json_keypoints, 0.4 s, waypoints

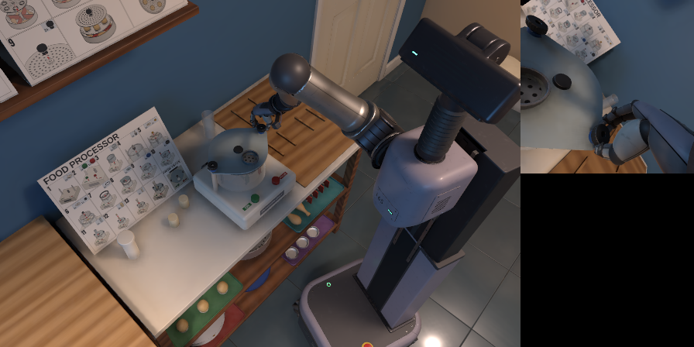R 228 -495 215, 0 0 -100, 54 -84 0, 19, tips 4 22 104, 20 54 106, 4 54 105, -8 34 49. Base. Camera 663 388 1257, -27 -54 -80, -90 44 0
{"arm": {"points": [227.8, -495.0, 334.8, 217.0, -478.5, 214.8, 238.2, -511.5, 214.8], "thumb": [4.4, 22.0, 103.6], "index": [19.8, 53.8, 105.5], "middle": [4.3, 53.9, 104.7], "ring": [-8.2, 34.1, 48.6]}, "base": [0.0, 0.0, 0.000]}

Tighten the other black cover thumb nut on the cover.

{"arm": {"points": [227.3, -495.2, 335.2, 221.5, -483.6, 215.2, 232.6, -506.5, 215.2], "thumb": [21.9, 56.1, 88.5], "index": [17.3, 36.0, 98.7], "middle": [4.3, 39.7, 98.1], "ring": [-8.2, 34.8, 47.9]}, "base": [0.6, 0.3, 0.000]}
